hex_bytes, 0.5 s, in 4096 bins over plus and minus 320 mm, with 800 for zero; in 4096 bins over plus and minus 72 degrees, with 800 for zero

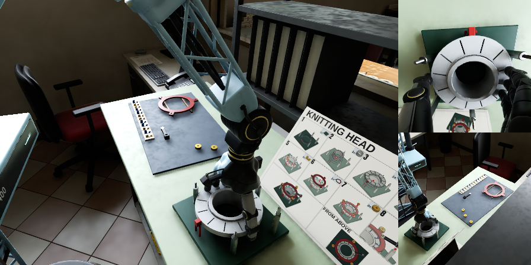R 94 549 438, -1 100 -2, -43 1 90, 152, tips 0 -84 179, 30 94 174, 0 98 171, -30 94 175. Base. Camera 632, 0 57 82, 100 0 0

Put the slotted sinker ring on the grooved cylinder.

7FE7E77E27E97F68032818008417F98007B382A8007B182E8007B8815800800800
